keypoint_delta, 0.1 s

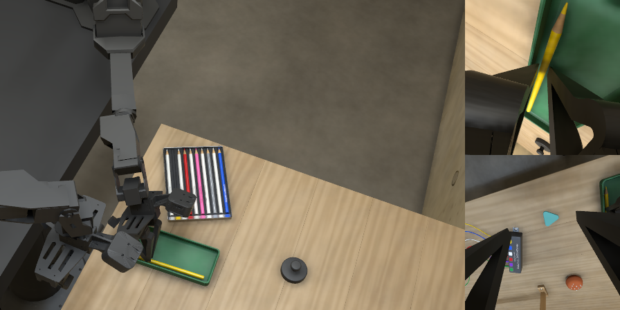R -152 1021 480, -3 100 -2, 36 3 93, 66. L -34 1191 592, 24 85 -47, 27 40 87, 10. Camera 1212, 9 81 58, 99 -11 0

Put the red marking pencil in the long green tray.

L500501500503503510497495491
